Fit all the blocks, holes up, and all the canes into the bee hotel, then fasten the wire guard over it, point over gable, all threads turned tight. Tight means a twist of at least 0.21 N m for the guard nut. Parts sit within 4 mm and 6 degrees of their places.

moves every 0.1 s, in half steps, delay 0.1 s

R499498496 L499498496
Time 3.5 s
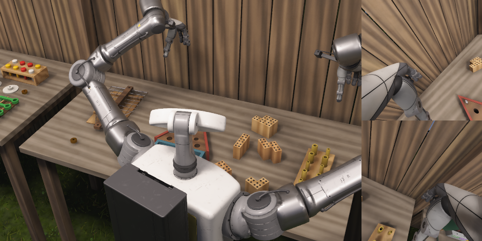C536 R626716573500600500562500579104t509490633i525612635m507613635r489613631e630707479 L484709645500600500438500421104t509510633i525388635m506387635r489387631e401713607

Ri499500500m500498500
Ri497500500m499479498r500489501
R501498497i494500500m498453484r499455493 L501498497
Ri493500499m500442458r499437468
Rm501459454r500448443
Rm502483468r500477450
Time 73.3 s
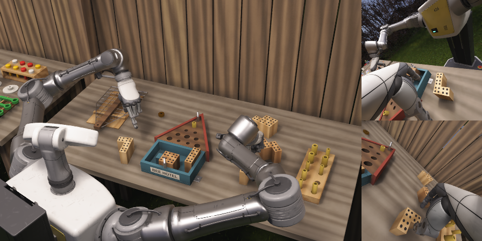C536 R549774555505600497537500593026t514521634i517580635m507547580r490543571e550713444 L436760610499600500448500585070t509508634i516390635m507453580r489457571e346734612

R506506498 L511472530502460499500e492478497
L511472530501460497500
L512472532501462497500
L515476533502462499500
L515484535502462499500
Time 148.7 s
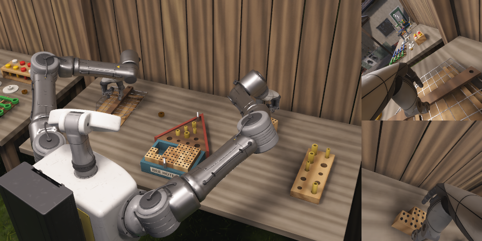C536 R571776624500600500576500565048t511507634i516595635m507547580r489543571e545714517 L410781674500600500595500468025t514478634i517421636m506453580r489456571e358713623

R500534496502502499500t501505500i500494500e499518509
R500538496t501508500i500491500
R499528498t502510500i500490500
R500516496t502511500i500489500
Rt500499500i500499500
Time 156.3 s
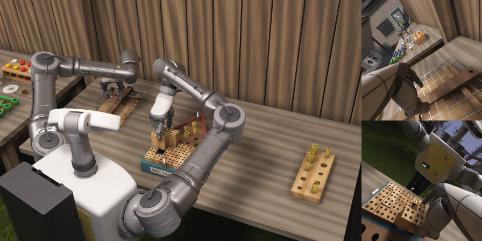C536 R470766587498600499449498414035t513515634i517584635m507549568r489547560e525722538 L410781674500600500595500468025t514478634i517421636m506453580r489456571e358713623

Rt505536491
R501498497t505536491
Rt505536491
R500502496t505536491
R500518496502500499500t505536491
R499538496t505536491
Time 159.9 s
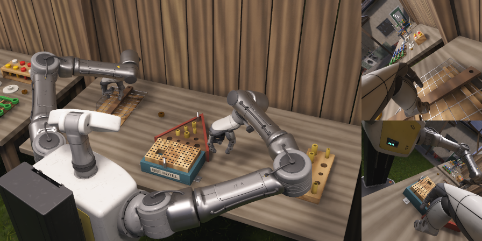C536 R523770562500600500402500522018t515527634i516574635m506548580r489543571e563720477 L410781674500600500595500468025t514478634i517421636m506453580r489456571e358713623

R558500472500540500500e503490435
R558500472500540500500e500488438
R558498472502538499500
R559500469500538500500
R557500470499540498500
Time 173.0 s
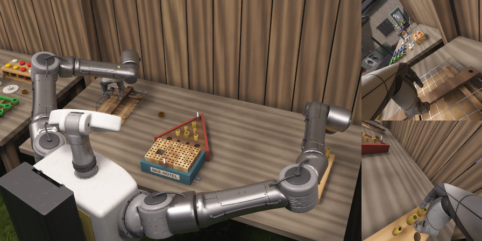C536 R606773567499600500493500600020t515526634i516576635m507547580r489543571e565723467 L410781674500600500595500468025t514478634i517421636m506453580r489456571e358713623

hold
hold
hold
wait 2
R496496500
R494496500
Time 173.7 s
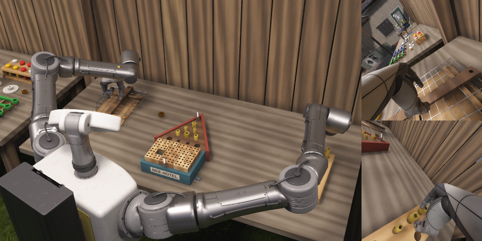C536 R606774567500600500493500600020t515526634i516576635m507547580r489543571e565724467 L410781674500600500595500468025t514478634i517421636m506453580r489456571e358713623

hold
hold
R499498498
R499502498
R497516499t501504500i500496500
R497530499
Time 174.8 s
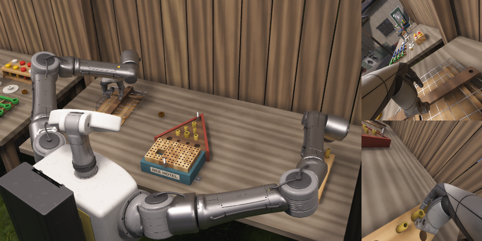C536 R605782567500600500493500600011t515531634i516570635m507547580r489543571e566728466 L410781674500600500595500468025t514478634i517421636m506453580r489456571e358713623

R499498498t500502501i500495500
Rt500503500i500495500
Rt501506498i501494498
Rt502519493i503482493m500500498r500501498
Rt503531488i505471487m500500496r500500497
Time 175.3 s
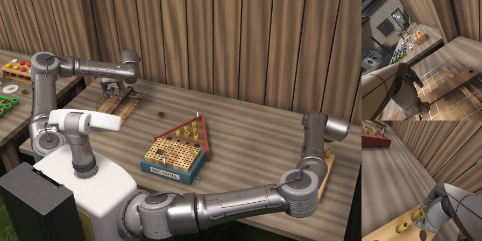C536 R605782567500600500493500600007t516533634i517566635m507547579r489543570e566728466 L410781674500600500595500468025t514478634i517421636m506453580r489456571e358713623

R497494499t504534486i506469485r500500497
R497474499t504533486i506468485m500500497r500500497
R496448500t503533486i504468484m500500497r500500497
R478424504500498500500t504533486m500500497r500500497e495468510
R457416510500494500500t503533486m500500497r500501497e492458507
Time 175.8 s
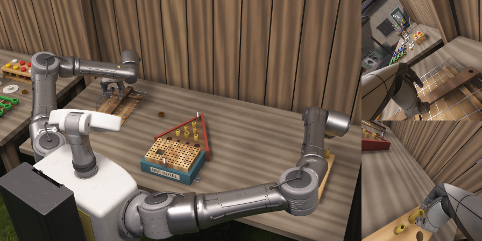C536 R605775567500600500493500600006t516534634i517565635m507547574r489544566e566726466 L410781674500600500595500468025t514478634i517421636m506453580r489456571e358713623

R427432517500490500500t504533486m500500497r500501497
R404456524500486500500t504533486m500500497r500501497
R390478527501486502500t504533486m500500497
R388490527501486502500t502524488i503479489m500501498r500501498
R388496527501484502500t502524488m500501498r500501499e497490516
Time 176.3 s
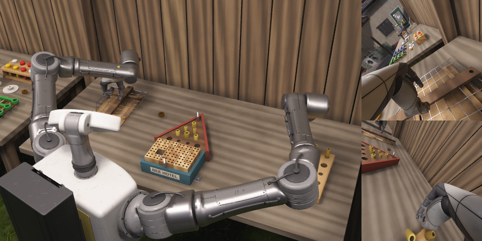C536 R583763573500600500483500598000t518544631i519554631m507547570r489545562e564718465 L410781674500600500595500468025t514478634i517421636m506453580r489456571e358713623

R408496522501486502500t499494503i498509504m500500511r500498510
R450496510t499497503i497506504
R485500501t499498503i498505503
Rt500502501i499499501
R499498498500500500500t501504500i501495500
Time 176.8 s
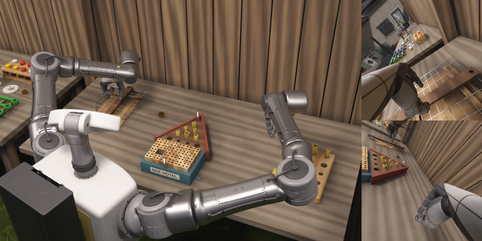C536 R568762577500600501475499597000t517542634i517560636m507547580r489543571e564716466 L410781674500600500595500468025t514478634i517421636m506453580r489456571e358713623

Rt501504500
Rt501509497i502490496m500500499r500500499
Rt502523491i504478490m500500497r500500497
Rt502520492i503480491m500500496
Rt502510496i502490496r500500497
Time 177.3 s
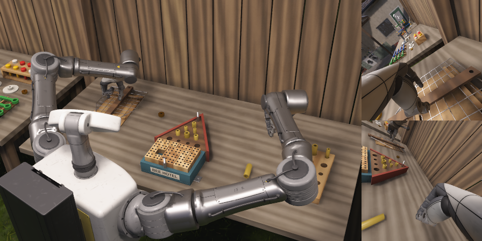C536 R568762577500600500475499597000t518546634i518556635m507547578r489543569e564716466 L410781674500600500595500468025t514478634i517421636m506453580r489456571e358713623

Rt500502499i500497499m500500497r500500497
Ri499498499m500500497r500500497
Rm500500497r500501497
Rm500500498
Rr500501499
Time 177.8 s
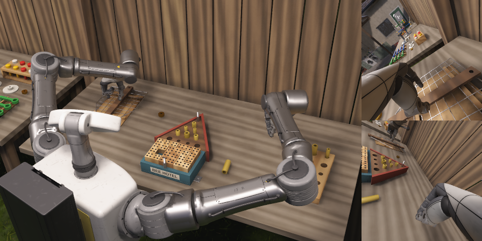C536 R568762577500600500475499597000t518544634i518557635m507547573r489544565e564716466 L410781674500600500595500468025t514478634i517421636m506453580r489456571e358713623

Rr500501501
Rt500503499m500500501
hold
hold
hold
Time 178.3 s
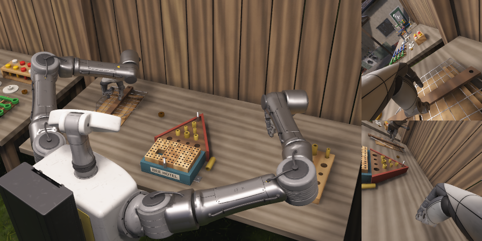C536 R568762577500600500475499597000t518544634i518557635m507547574r489545565e564716466 L410781674500600500595500468025t514478634i517421636m506453580r489456571e358713623

hold
Rt500502499i500498500
Rt499494501i499509502
Rt496477503i498526503m500500502r500499501
Rt493456501i498541501m500500505r500499503
Rt493453498i499539498m500500506r500499505
Ri500526497m500499504r500499505
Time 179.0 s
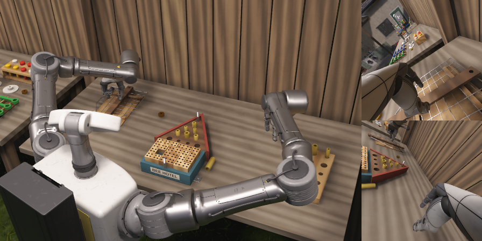C536 R568762577500600500475499597040t512513637i516591639m507547577r489544567e564716466 L410781674500600500595500468025t514478634i517421636m506453580r489456571e358713623

Rt498485496i501516496m500500502
Ri500508498
Rt500498499
R496494501t501505501i500499500
R489482515500504500500t501509501i500493501
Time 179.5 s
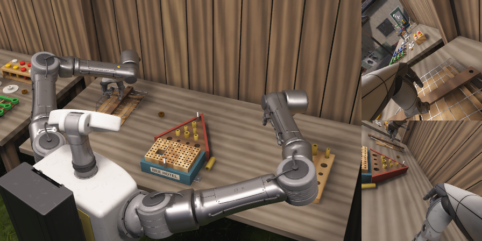C536 R568762577500600500475499597073t509491633i516611634m507547580r489543571e564716466 L410781674500600500595500468025t514478634i517421636m506453580r489456571e358713623

R474474533501510502500t502512501i500490501
R452482561500518504500t501506500i500494500
R434498579498524507500t501505500i500495500
R422514581498528507500i500499500e485492574
R412524568500528506500t501511501i500491501m500500499r500500499e485492561
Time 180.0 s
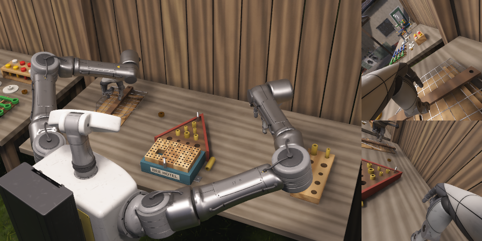C536 R555760593495600499492500600055t511503634i516600635m507547580r489543571e561714480 L410781674500600500595500468025t514478634i517421636m506453580r489456571e358713623

R402532546502528506500t500501500i500498500m499500500r500501500
R398536517503528507500m500500501
R399536483503528507500i500502500m500500501r500500501
R406536454503528507500
R415532429501528508500
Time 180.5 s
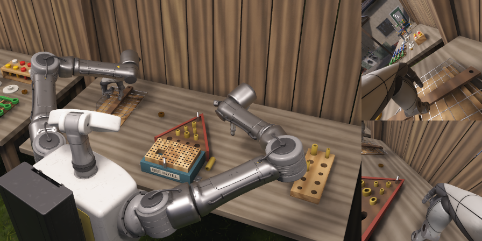C536 R530769595490599502517499598052t511504634i516598636m507547581r489543572e560714484 L410781674500600500595500468025t514478634i517421636m506453580r489456571e358713623

R427530414502528510500
R440530409502526510500e513514455
R453530415501524508500
R468528437500516504500
R483522461499508503500
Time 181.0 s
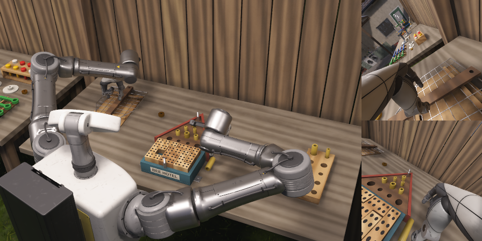C536 R514777575485599507538499593052t511504634i516598636m507547581r489543572e563718474 L410780674500600500595500468025t514478634i517421636m506453580r489456571e358713623

R495514482499504503500
R500504494
hold
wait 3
R501500497
R503500497
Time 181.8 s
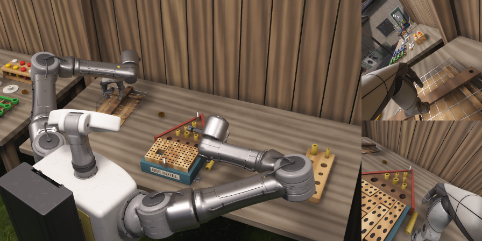C536 R514779573484598507539500592052t511504634i516598636m507547581r489543572e564720473 L410781674500600500595500468025t514478634i517421636m506453580r489456571e358713623

hold
hold
hold
R497516499
R494534500
R494542500500502500500
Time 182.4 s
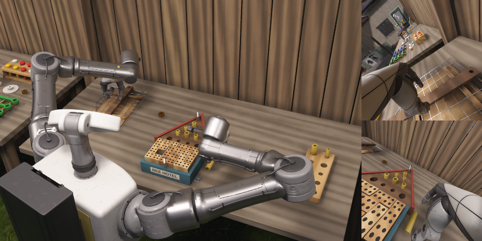C536 R514780573484598507539500592052t511504634i516598636m507547581r489543572e564721473 L410781674500600500595500468025t514478634i517421636m506453580r489456571e358713623

R493542498
R493538498
R495534498t501503500i500501499
R496528500500502500500t501506498i500498500
R496520500t501506497i500497499e500512511
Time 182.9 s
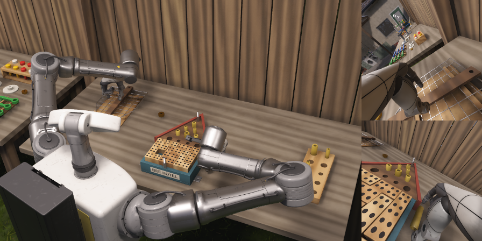C536 R513791574484598507540500592052t511505634i516598636m507547581r489543572e565729476 L410781674500600500595500468025t514478634i517421636m506453580r489456571e358713623

R497510499t502506495i500495498
Rt501504495i500495497
Rt501504495i500495495
Rt501504495i500495495
Rt501504497i500498498
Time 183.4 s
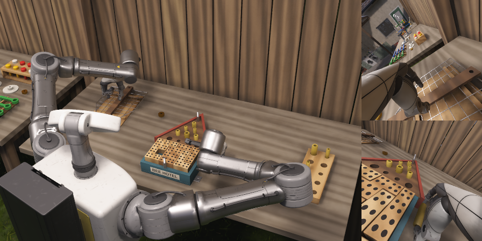C536 R512794574484598507541500591039t513514627i517591632m507547581r489543572e565730477 L410781674500600500595500468025t514478634i517421636m506453580r489456571e358713623

Rt500506502i500493502m500500498r500500498
Rt500512501i501484501m500500496r500500497
Rt500517499i502478498r500500497
Rt501518497m500500497r500500497
Rt501519496m500500497r500500497
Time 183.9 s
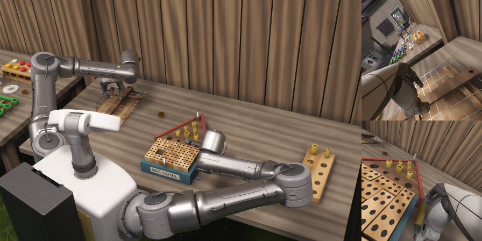C536 R512794574484598507541500591036t513516627i516588632m507547577r489543569e565730477 L410781674500600500595500468025t514478634i517421636m506453580r489456571e358713623

Rt501518496m500500497r500500497
Rt501518496m500500497r500500497
R501498497t501518496m500500497r500501497
R505496496t501518496m500500497r500501497
R512492491t501518496m500500497r500501497
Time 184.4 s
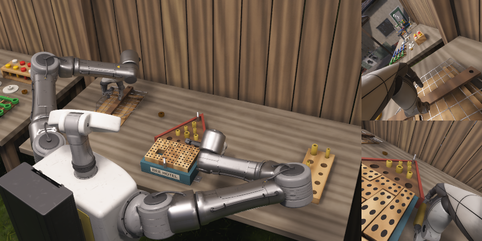C536 R512794574484598507541500591035t514517627i517589632m507547572r489544564e565730476 L410781674500600500595500468025t514478634i517421636m506453580r489456571e358713623

R524488484t501517496m500500497
R536486478t500517496m500501497r500501498
R553488469t500517496i502479496
R561492464t500517496r500502499
R565498463t500517496e499484436
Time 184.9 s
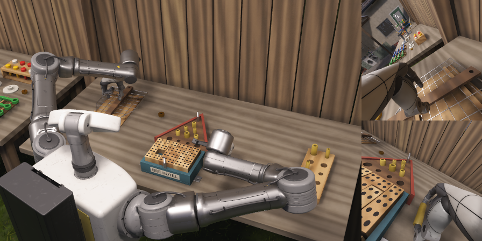C536 R522791569484598507541500591036t514517627i517589632m507548568r489546561e566727464 L410781674500600500595500468025t514478634i517421636m506453580r489456571e358713623

R561504464t500517496e498488443
R549508471t500517496e498496456
R535510478t500513498i501484498e498498471
R521508488t500504500i500495500e499500485
R511506494t500500501i500500501
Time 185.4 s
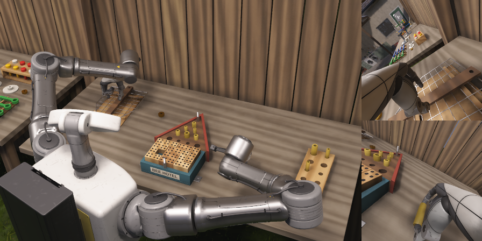C536 R534793562484598507541500591036t514516627i517589632m507548568r489547560e565725453 L410781674500600500595500468025t514478634i517421636m506453580r489456571e358713623

R503502497t500500501i500501501
Rt500500501i500501501
Rt500500502i500500502
Rt499498504i500502503
Rt499495504i501506502m500499504r500499503
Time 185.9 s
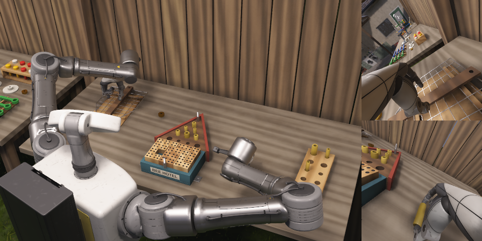C536 R535794561484598507541500591040t513515630i516592634m507548568r489547560e565725452 L410781674500600500595500468025t514478634i517421636m506453580r489456571e358713623

R499498498t499494503i500505501m500499507r500497506
R499492498t499493502i500502500m500498508r500497507
R499482498m500500507r500498507
R499470498m500500505
R499458498t500499500r500500503
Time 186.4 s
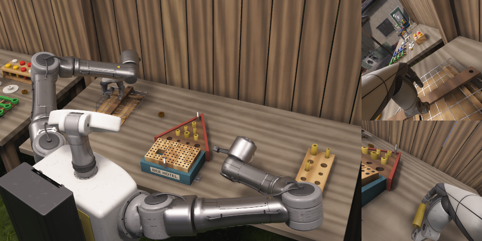C536 R535792561484598507541500591049t511506634i517597636m507546577r489543568e565725452 L410781674500600500595500468025t514478634i517421636m506453580r489456571e358713623

R499450498m500500502
R499450498r500500501
R499468498
Ri500501500
hold
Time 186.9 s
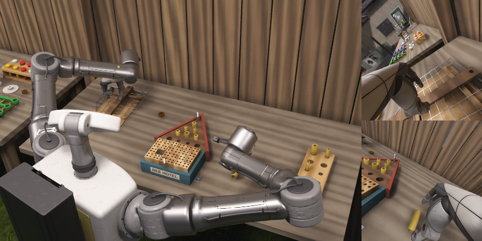C536 R535782561484598507541500591050t511505634i517596636m507547580r489543571e564719451 L410781674500600500595500468025t514478634i517421636m506453580r489456571e358713623

hold
R501500502501484504500t500502500i499498500
R501500504503470507500t501505496i499494496
R504500505503464507500t502509493i500491493
R506502504503462507500t502510490i500490490
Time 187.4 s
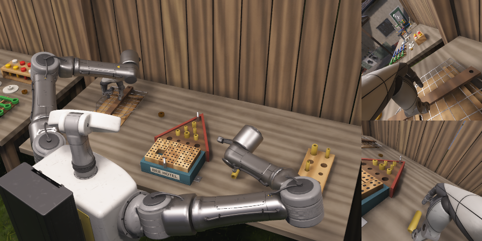C536 R536782562480598505528500596044t512509632i516592634m507547580r489543571e564718450 L410781674500600500595500468025t514478634i517421636m506453580r489456571e358713623

R506502504504462509500t502510491i500491491
R504500505502462510500t502510495i501491495
R502500506501462508500t499500502i500498501
R502500506499462509500t500507500i501491498m500500497r500500498
R504502505499462509500t499496500i500497499m500501500r500500501
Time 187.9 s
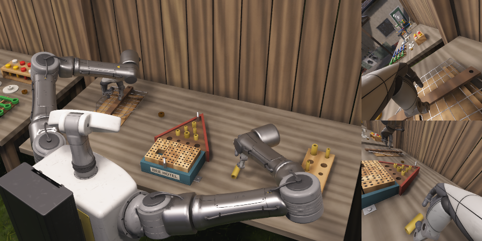C536 R537783564472596499494500600027t515520625i516580625m507547580r489543571e563717452 L410781674500600500595500468025t514478634i517421636m506453580r489456571e358713623

R502502506499462509500t500499498i500500499m500500501r500500501
R501502504497462510500t500499499i500502501r500500501e507524547
R500500504497462510500t501502499
R500500506497462508500t500503500i500499500
R500504506495462508500t500505499i500495498m500500499
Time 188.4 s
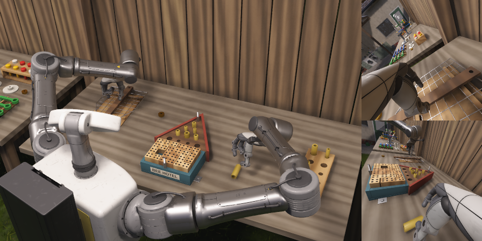C536 R537783565466593486461499592024t515522622i517577624m507547580r489543571e565722462 L410781674500600500595500468025t514478634i517421636m506453580r489456571e358713623

R502504506495462508500t501512497i502488496m500500497r500500497
R502504506495462508500t500501500i500501500m500501500r499500500
R500504506494462507500m500500501r500500501
R498502505494462507500e488518571
R500504504493464505500
